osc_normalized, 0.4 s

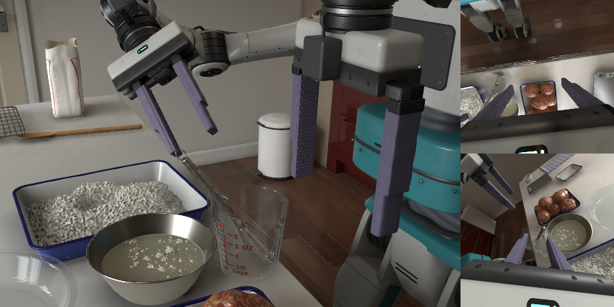R 505 -7 1086, -12 78 -62, 78 -31 -55, 50. L 440 248 1102, 0 0 -100, 0 100 0, 128. Camera 740 623 1332, -39 -84 -38, -91 42 0

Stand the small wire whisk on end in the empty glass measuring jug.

[0.030, -0.190, 0.367, 0.000, 0.000, 0.000, 0.22, 0.000, 0.000, 0.000, 0.000, 0.000, 0.000, -1.00]
